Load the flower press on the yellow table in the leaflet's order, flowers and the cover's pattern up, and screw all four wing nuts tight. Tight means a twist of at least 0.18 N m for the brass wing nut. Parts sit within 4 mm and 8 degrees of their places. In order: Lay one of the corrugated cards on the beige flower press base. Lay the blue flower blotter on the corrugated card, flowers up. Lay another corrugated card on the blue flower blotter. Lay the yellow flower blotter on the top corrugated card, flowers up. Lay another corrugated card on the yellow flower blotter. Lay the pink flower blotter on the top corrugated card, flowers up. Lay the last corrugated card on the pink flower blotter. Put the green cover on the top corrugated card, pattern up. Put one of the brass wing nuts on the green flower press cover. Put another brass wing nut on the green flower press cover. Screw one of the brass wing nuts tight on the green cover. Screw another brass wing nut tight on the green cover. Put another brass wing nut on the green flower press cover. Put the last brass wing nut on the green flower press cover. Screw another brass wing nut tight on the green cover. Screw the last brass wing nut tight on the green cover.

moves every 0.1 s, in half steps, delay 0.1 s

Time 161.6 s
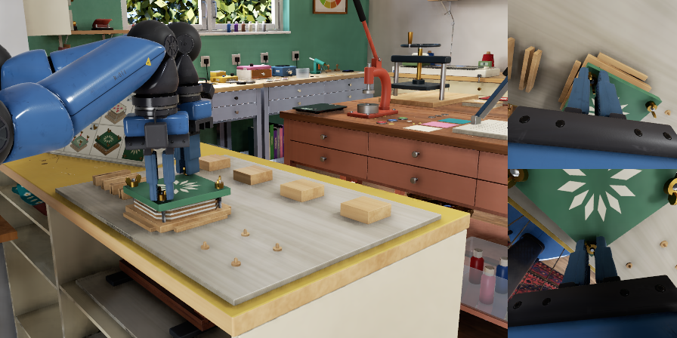C515 R463564446500600500600500502014e427524377 L469564484501600500575500434014e394513457

R500500500502540499500 L496500497500540500500
hold
hold
R500500500500500500526 L498500496499500503526
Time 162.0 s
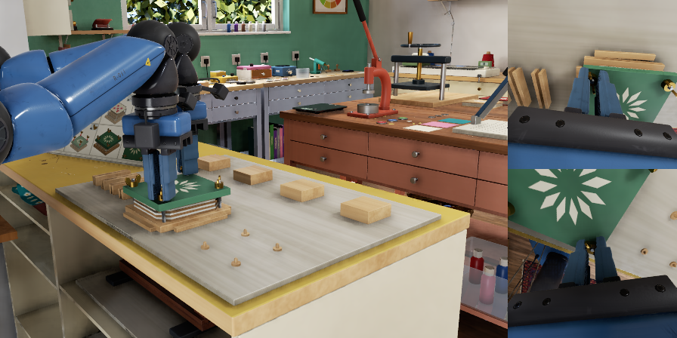C515 R463564446500600500596500474014e427524377 L469564484501600500553500416014e393513457

hold
hold
L499500498500498500500
hold
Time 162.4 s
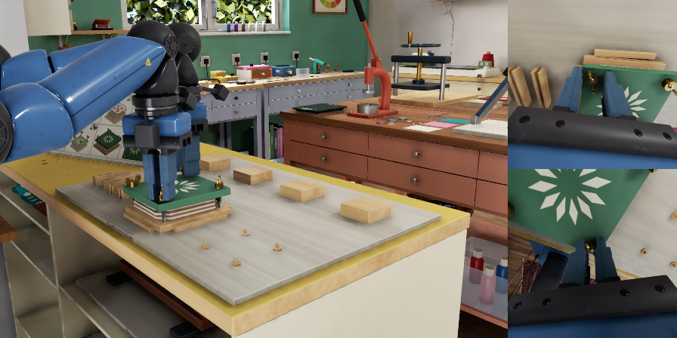C515 R463564446500600500596500474016e427524377 L469565484500600500553500415037e394513457

hold
hold
hold
R499498498500492500500 L498500501500492500500
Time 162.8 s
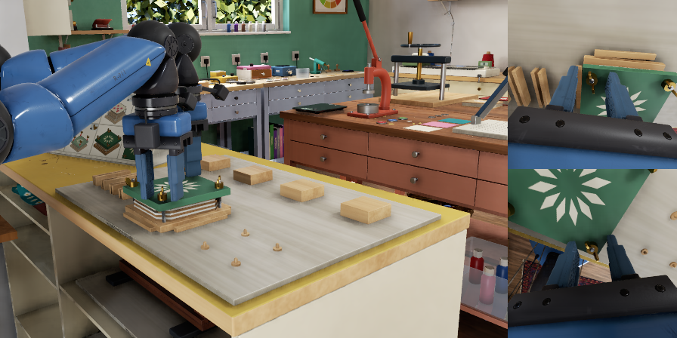C515 R463565446500600500596500474040e427524377 L469565484500600500554500416040e394513457

R499498498500454500500 L497500499500454500500
R500500500500412500500 L499498498500412500500
R500500500500394500500 L500498500500394500500
R500500500500392500500 L500500500500392500500
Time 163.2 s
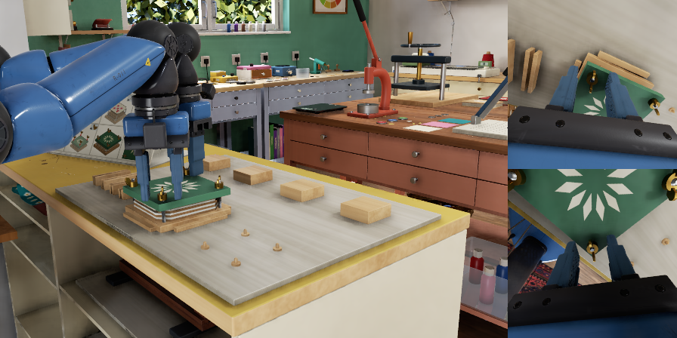C515 R463564446500600500596500529040e427524377 L468564484500600500590500457040e394513457

R500500500500392500500 L500500500500392500500
R500498500500392500500 L500500500500392500500
R500498500500390500500 L500500500500390500500
R500500500500390500500 L500498500500390500500
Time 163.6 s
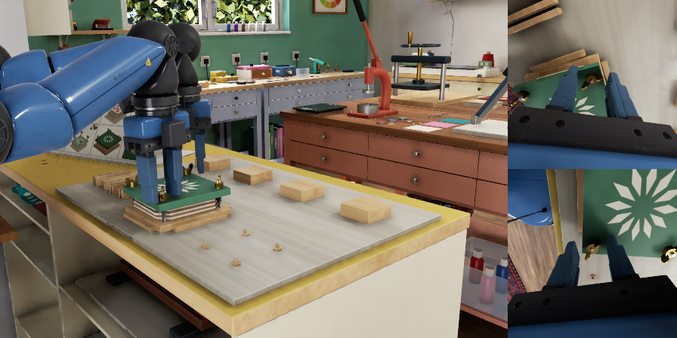C515 R463564446500600500553500585040e427524377 L468565484500600500596500528040e394513457

R500500500500392500500 L500498500500392500500
R499500498499392498500 L500500500500392500500
R499500498499390498500 L500500500499390498500
R498500501500392500500 L500498500499392498500
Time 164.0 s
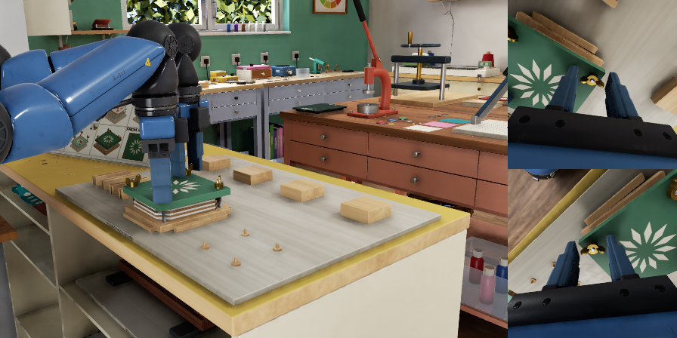C515 R463565446501600500462500592040e427524377 L469565484500600500534500594040e394513457

R500498500500392500500 L499500498500392500500
R500498500500390500500 L499500498498390501500
R500500500498392501500 L500500500498392501500
R500500500499392498500 L500500500500392500500
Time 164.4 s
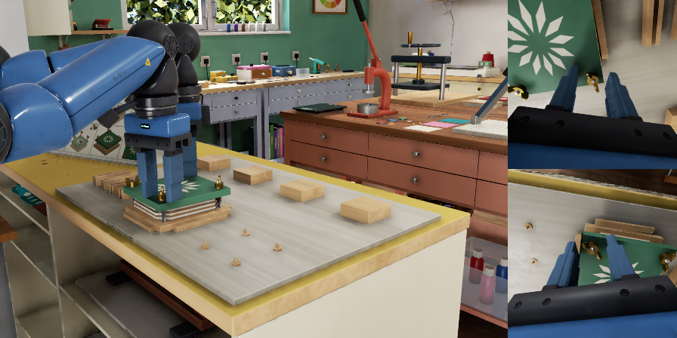C515 R463564446500600501410500543040e427524377 L468564484500600500462500593040e394513457

R500500500499390498500 L500500500500390500500
R499500498500390500500 L500498500500390500500
R500498500500392500500 L500498500500392500500
R500498500500392500500 L500500500500392500500
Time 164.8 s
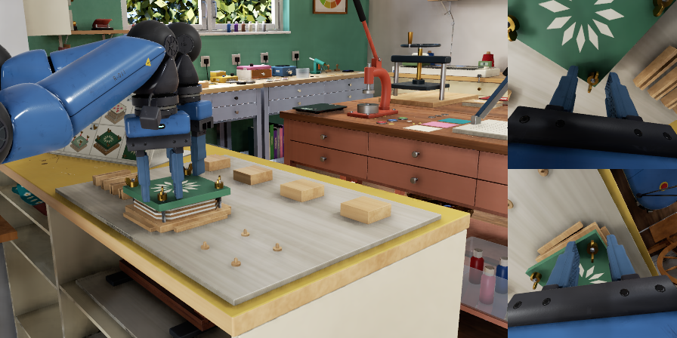C515 R463564446500600500412500453040e427524377 L469564484500600500403500525040e394513457

R500500500500390500500 L500500500500390500500
R500500500499392498500 L500498500500392500500
R500500500499392498500 L499498498500392500500
R497500499500390500500 L499500498499390498500
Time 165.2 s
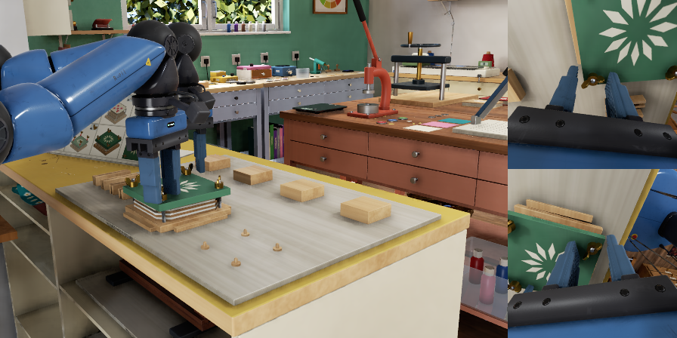C515 R463564446500600500465500406040e427524377 L469564484500600500411500454040e394513457

R499498498500390500500 L500500500500392500500
R500498500500392500482 L498500501500392500482
R500500500500392500500 L500498500500390500500
R500500500500398500500 L500500500500398500500
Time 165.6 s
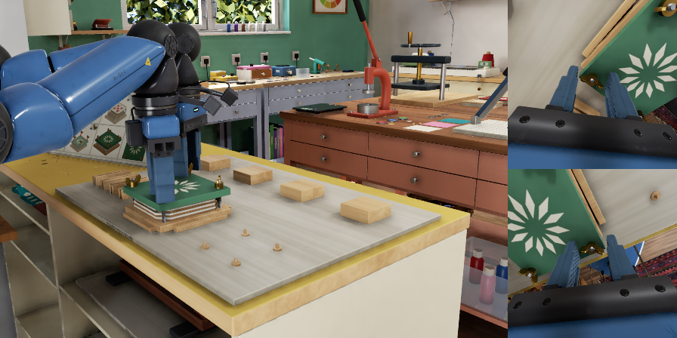C515 R463564446500600500546500411040e427524377 L468565484500600500475500403040e394513457

R500500500500438500500 L500500500500438500500
R500500500500480500500 L500500500500478500500
hold
R500498500500500500489 L500498500500500500490
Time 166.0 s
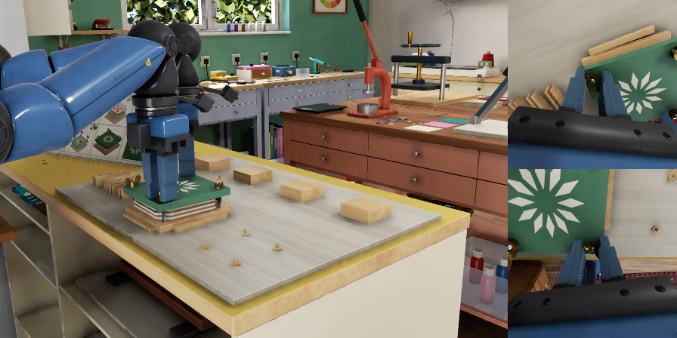C515 R463564446500600500576500435022e427524377 L469565484500600500514500401022e394513457

hold
L500500500502502499497
hold
R499500498500508500497 L499498498500508500500
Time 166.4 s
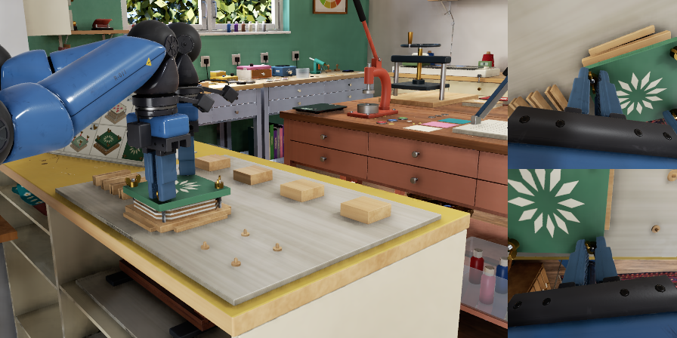C515 R463564446500600500576500435014e427524377 L469565484500600500513500401014e394513457

R499500498500546500500 L499498498500546500500
R499500498500588500500 L500498500500588500500
R499500498500606500500 L500498500500606500500
R499500498500608500500 L500498500500608500500
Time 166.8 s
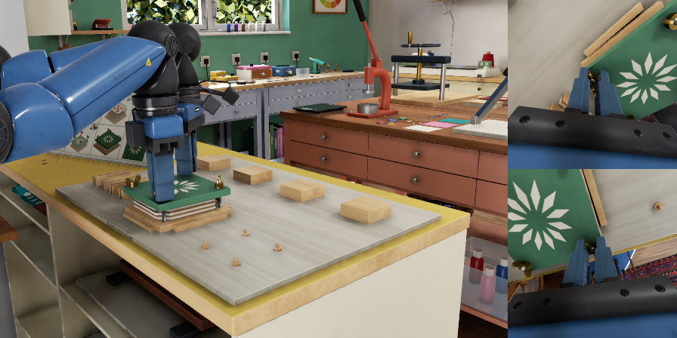C515 R463564446500600500531500405014e427524377 L469565484500600500459500409014e394513457

R499500498500608500500 L500498500500608500500
R499500498500610500500 L500498500500610500500
R499500498500610500500 L500498500502610499500
R500500500500610500500 L500498500502610499500
